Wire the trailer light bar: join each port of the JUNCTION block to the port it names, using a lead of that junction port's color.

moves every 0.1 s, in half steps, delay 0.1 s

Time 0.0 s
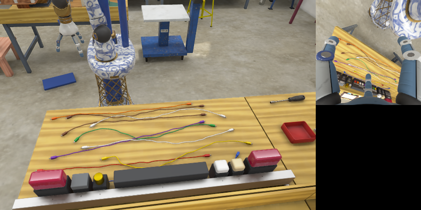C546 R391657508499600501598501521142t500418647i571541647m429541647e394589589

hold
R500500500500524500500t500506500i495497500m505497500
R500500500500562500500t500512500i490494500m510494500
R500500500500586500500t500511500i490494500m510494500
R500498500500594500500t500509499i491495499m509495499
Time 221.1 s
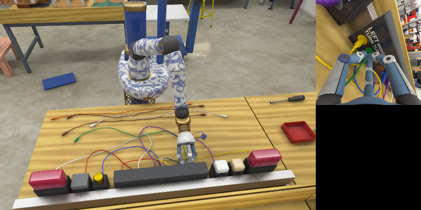C546 R541730379511549414417456464002t500488646i502501641m489509646e516628469

R500502489
hold
hold
hold
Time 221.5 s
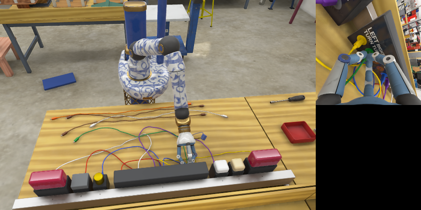C546 R541730378511549414418456464002t500488646i501501641m489508646e516628469

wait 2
R501500496t500511495i496497498m513490492
R500500500t500504497i503501501m506494496
R500500500t500496500i511506505m498499500
Rt500494500i514508505m495501500
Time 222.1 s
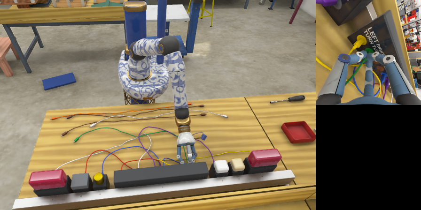C546 R541730378511549414417456464003t500488646i502502641m489508646e516628469

Rt500494501i513507505m494501501
R501502502500502500500t500495501i507504502m495501501
R497506516m496501501
R496510529t500502500i498499500m501499500
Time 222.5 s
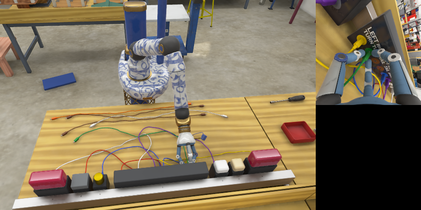C546 R541730378510549413417456465021t500481647i516509647m484509647e516628469

R497508522t500505500i496498500m504498500
R500502506t500506500
Rt500505500i496497500m505498500
R499498498t500506500i496497500m505497500
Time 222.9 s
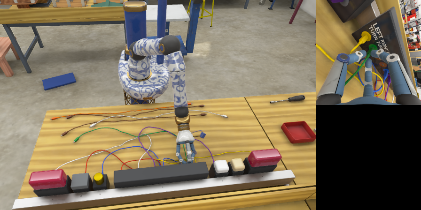C546 R541731382511549414417456465013t500486647i513507647m487508647e516628470

Rt500506500i496497500m505497500
Rt500506500i495498500m505497500
R499498498t500502499i498499499m502498499
R499498492t500514492i483490489m517490489
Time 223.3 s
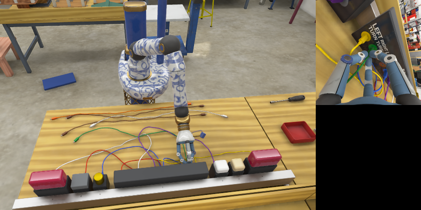C546 R541731382511549414417456465006t500490648i509506648m490507648e516627470

R499498485t500525484i471483477m530482476
R500498483t500532477i465480466m537478465
R500498481t500531478i466480468
R500500481
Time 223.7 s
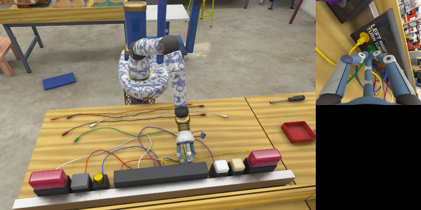C546 R541730381511549414417456465001t500492646i506504646m490505647e516628470

R498502484
hold
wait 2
R500504483
hold
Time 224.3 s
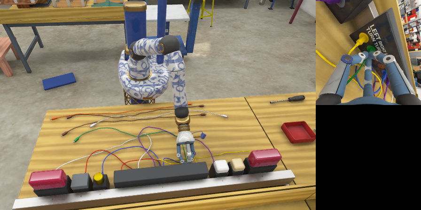C546 R541730380511549414417456465001t500492646i506504645m490505647e516628470

hold
hold
R499502492t500526482i471483473m535481470
R499500498t500511491i486491487m519490485
R501500502t500492499i506503499m499501497
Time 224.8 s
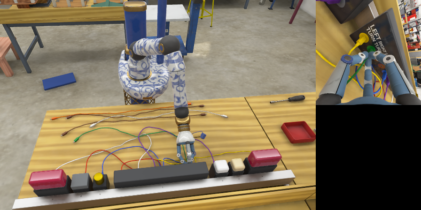C546 R541730380511549414417456465001t500492646i506504646m490505647e516628470

R498496505t500486500i513507501m491506499
R489478517t500485501i515509502m489507500
R477460530t500487501
R450462537t500496501i504503501m496503501
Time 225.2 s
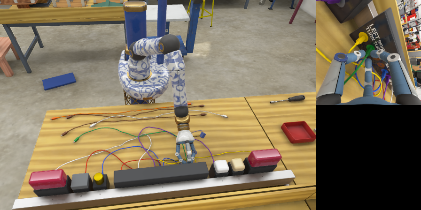C546 R540728382510549413417456465021t500480646i515509646m484509646e515625471

R423472541t500501501m500500501
R410484539t500503500
R405496539i499499500
R403502537
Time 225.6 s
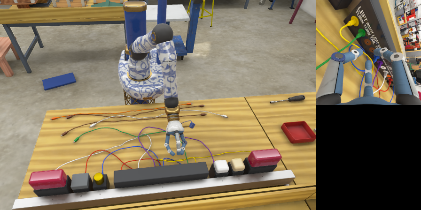C546 R525722391511549414417456465030t500477647i520512647m480511647e506615474

R402502535
R402502535e458488496
R404502535499500503500e458492496
R404500535e452494492
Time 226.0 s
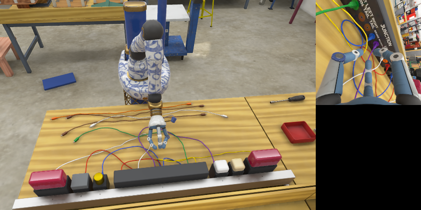C546 R502722400511549414417457465028t500478646i519511646m481511647e493611473

R402502534
R402502535
R402502535
R402502535
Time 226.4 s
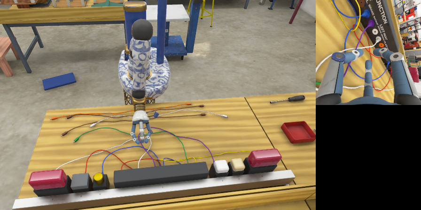C546 R483722407511549413417456465028t500478646i519511646m481511647e484611471

R404502535
R404502535
R403502537501502502500e442506500
R405500537501506502500e449506501
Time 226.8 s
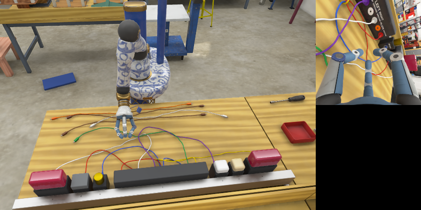C546 R459723416511549413417456465028t500478646i519511646m481511647e466612470

R409500535502510499500e451504505
R412500532504520499500e463500509
R414500531504532499500e479496512
R418500532506536500500e487494511
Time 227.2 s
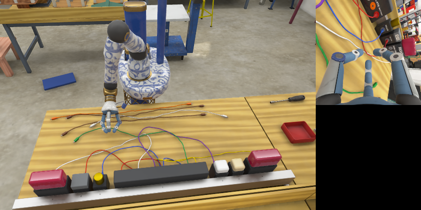C546 R439723424501550414413457474028t500478646i519511646m481511647e458612472

R418500532506536500500
R417500530506538498500
R417504528506538498500
R416514520506538500500
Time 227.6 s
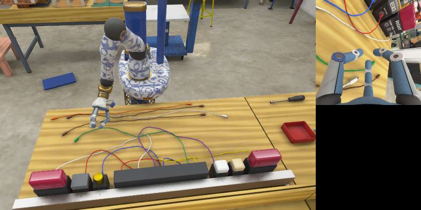C546 R422723430481554418409459494028t500478646i519511646m481511647e456610474

R421524510504536501500
R440532494504526499500
R462534484502516499500
R483522487
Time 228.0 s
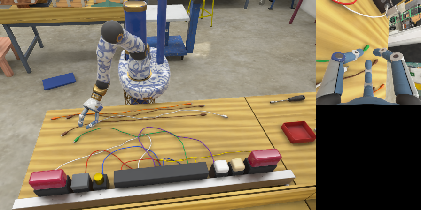C546 R404729432461557427410460516028t500478646i519511646m481511647e452616470

R496508495501504502500e509510488
Re511502494
R502500499
hold
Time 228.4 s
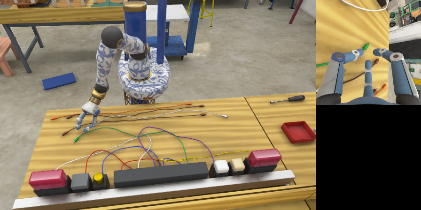C546 R403731431459557429411459518028t500478646i519511646m481511647e453617468

hold
hold
Re482492515
Re463486528
Re457486533
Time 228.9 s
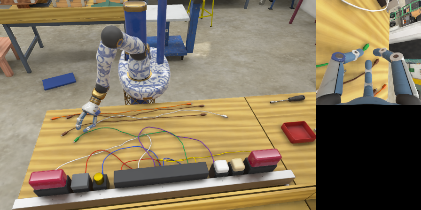C546 R403731430459557429411459518028t500478646i519511646m481511647e451617469

Re460488530
hold
R498500501
hold
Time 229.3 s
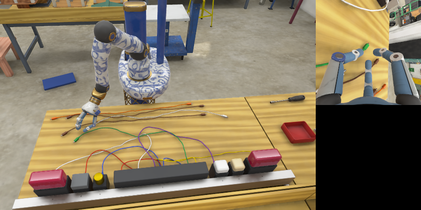C546 R403731431459557429411459519028t500478646i519511646m481511647e444615475

hold
R492508484502498499500
R483518466
R481526458
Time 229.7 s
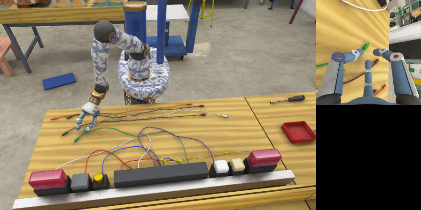C546 R402732429459557429411459518028t500478646i519511646m481511647e444615474

R481526460t500502500i498499500m503498500
R486526473t500508500i493496500m508495500
R493522486t500512500i490494500m510494500
R498516494t500503499i496498499m505497498
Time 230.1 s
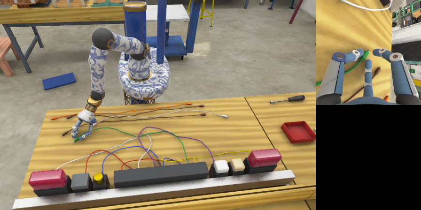C546 R398738421460557429411459517023t500480647i517510647m483510647e441622470

R500510500t500501500i499499500m502499499
R500510500t500501500i499500500m501498499
R501512502501498497500t500503500i495497499m506495498
R499512503t500505499i491495496m510491495
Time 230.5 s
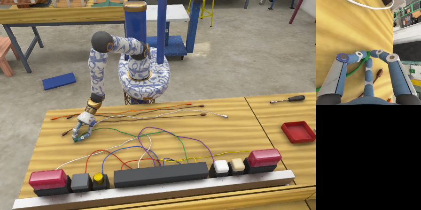C546 R398740420460557428411459518012t500487645i513507646m488509647e441624468

R496512501
Rm508490495
R496508501m507489495
R497498503503502501500
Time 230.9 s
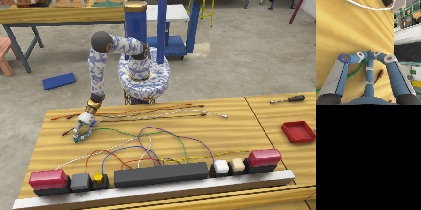C546 R399740420461557428410460517005t500490645i506504644m490511647e440624469

R497484503
R496466501
R498454501t500503498i501501501m504492497
R501468502t500502499i503502502m503493498
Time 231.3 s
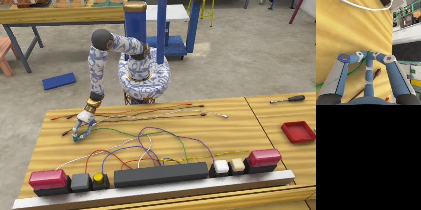C546 R398736420460557428410459517004t500487647i504502643m490509647e441621471

Rt500503498
R500498500m503494498
hold
R501496497t500505498i499499499m504493496
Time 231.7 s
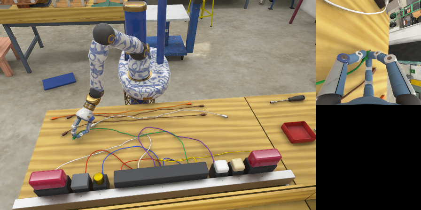C546 R398732421460558429410459517007t500486647i507504645m489508647e443617473

R502480487500498500500t500506497i498499498m506492495
R504464469500494500500t500507497i497498498
R507464442498482501500
R508476416496470501500m505492496
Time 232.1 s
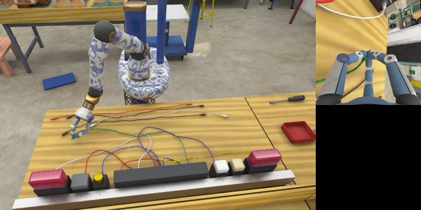C546 R398728417462558428410459515006t500486646i506503643m490507647e444614475

R506486406494464500500t500507497m506491496
R510492405494462500500t500508497i498499499m508490495
R510496405494462502500t500510496i496498498m509489494
R508498404494462502500t500511495i495497497m511488492e463546481
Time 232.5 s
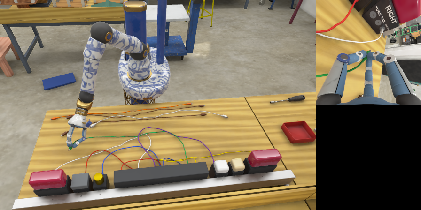C546 R401725397481555418409459494004t500486646i504502643m490507647e439617475

R508506406494462500500t500512494i494497496m513487491e462558478
R510516409494462500500t500513493i494496495m514486489e463570473
R506524423494472502500
R505526443496482501500i495497496
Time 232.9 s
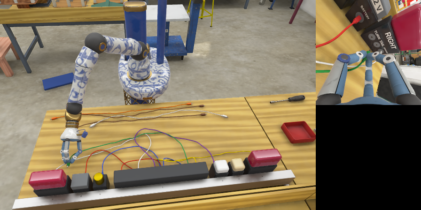C546 R404726376504551414414458471003t500487646i502501642m490507647e431629471

R506518470i495497497
R503506490
Rt500511495i498498499m511487492
Rt500509495i500499500m509488493
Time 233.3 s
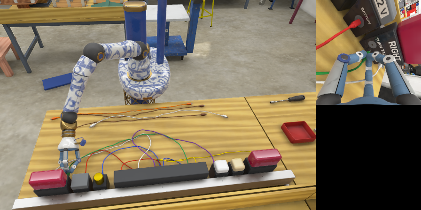C546 R405730368511550414417457465002t500487646i502501641m490507647e429637467

hold
hold
R507500485i499500500
R511500472502502499500
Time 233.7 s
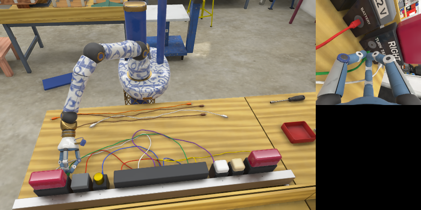C546 R405730368511550414417457465003t500487646i503501642m490507647e429637467

R508502476
R503500486
R502498489
R504498488
